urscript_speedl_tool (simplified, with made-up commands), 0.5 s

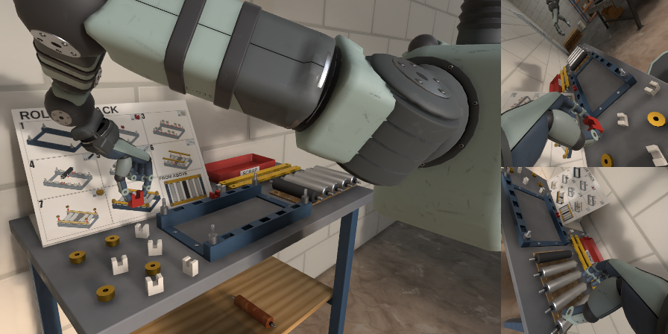R 296 189 949, 0 100 -1, -93 0 36, 59, tips 13 4 104, 18 76 105, 3 75 105, -10 76 102. L -213 246 612, 0 100 0, -61 0 -79, 12, tips 13 -21 104, 13 -55 105, 6 -37 54, -8 -34 49. Base. Camera 375, 1 29 96, 100 -2 0

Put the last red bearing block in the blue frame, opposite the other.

right: speedl(in_tool([0.000, 0.000, 0.000, 0.00, 0.00, 0.00]), a=5)
right: rq_move(66)
right: set_thumb([0.000, 0.000, 0.000])
right: set_index([0.000, 0.000, 0.000])
right: set_middle([0.000, 0.000, 0.000])
right: set_ring([0.000, 0.000, 0.000])
left: speedl(in_tool([0.142, -0.226, -0.001, 0.00, 0.00, 0.14]), a=5)
left: rq_move(255)
left: set_thumb([-0.002, 0.003, 0.000])
left: set_index([-0.001, -0.004, 0.000])
left: set_middle([0.000, 0.001, 0.006])
left: set_ring([0.000, -0.003, 0.002])
set_base([0.000, 0.000, 0.000])
